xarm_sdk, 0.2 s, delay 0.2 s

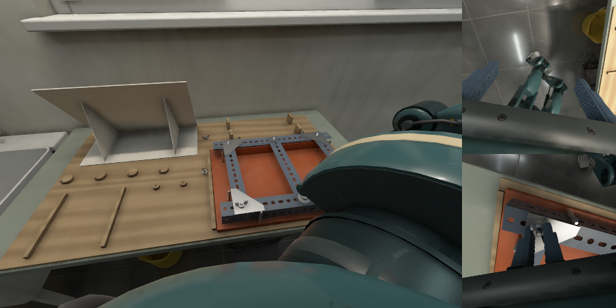R 94 -514 90, -1 -1 -100, 2 100 -1, 14. L 278 366 289, 1 0 -100, 62 -78 1, 110. Base. Head -39 43. Camera 94 -52 481, 57 -46 -68, -63 -78 0
right.set_servo_cartesian([94.1, -514.0, 89.6, -179.6, -0.6, 178.6])
right.set_gripper_position(108)
left.set_servo_cartesian([278.1, 365.9, 289.2, 179.6, -0.3, 38.5])
left.set_gripper_position(850)
base.move(0.0, 0.0, 0.0)
head.move(-38.9, 43.0)

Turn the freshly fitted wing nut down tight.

right.set_gripper_position(216)
left.set_servo_cartesian([278.2, 365.8, 289.2, 179.7, -0.3, 38.5])
base.move(-0.1, 0.0, 0.0)
